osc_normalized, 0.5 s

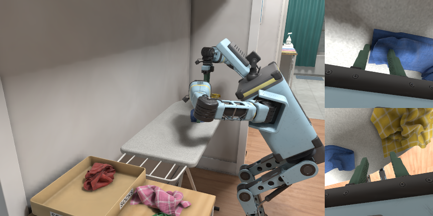R 450 -246 1031, -1 0 -100, -16 -99 0, 49. L 429 138 895, 3 -12 -99, 21 -97 12, 40. Base. Camera 169 1583 1466, 30 -90 -33, -95 -32 -1

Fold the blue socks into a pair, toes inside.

[0.000, 0.000, 0.000, 0.000, 0.000, 0.000, 0.12, 0.006, -0.036, 0.009, 0.005, -0.008, -0.001, 0.56, 0.000, 0.000, 0.000]
